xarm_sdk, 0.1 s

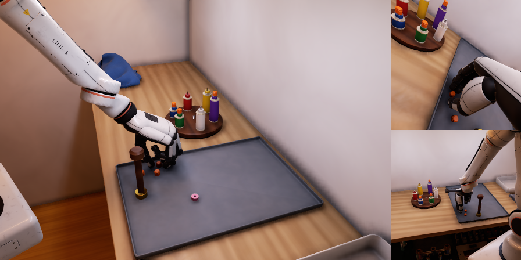R 543 -58 25, -1 0 -100, 87 -50 -1, 20, tips 21 46 176, 33 86 178, 9 87 178, -14 57 94, -30 55 85. Base. Camera 112 -676 603, 58 62 -53, 73 -68 1
arm.set_servo_cartesian([543.5, -57.9, 24.9, -179.4, 0.1, 60.2])
arm.set_gripper_position(123)
arm.move_thumb(21.0, 45.7, 176.2)
arm.move_index(33.3, 86.5, 177.7)
arm.move_middle(8.8, 87.1, 177.6)
arm.move_ring(-14.1, 56.9, 94.1)
arm.move_little(-30.1, 55.1, 84.8)
base.move(0.0, 0.0, 0.0)

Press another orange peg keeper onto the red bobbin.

arm.set_servo_cartesian([543.5, -57.8, 24.6, -179.4, 0.1, 60.2])
arm.set_gripper_position(91)
arm.move_thumb(22.0, 51.7, 175.2)
arm.move_index(33.3, 83.9, 177.2)
arm.move_middle(8.8, 84.1, 177.1)
arm.move_ring(-14.1, 56.9, 91.6)
arm.move_little(-30.1, 55.6, 82.8)
base.move(-0.2, -0.2, 0.0)
